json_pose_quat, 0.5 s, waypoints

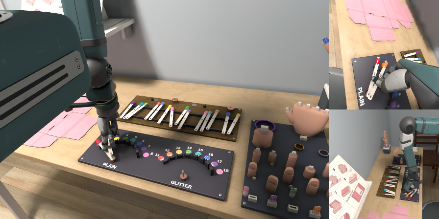R 345 84 833, -36 -29 -89, 76 46 -46, 0, tips 43 46 119, 21 46 120, 5 40 64. Base. Camera -45 -256 1273, 76 33 -56, 34 -93 -9
{"arm": {"position": [0.345, 0.084, 0.833], "rotation": [0.091, -0.471, -0.850, 0.220], "gripper": 0.000, "thumb": [0.043, 0.046, 0.119], "index": [0.021, 0.046, 0.120], "middle": [0.005, 0.040, 0.064]}, "base": [0.000, 0.000, 0.000]}

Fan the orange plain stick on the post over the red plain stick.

{"arm": {"position": [0.345, 0.084, 0.831], "thumb": [0.042, 0.045, 0.120]}}
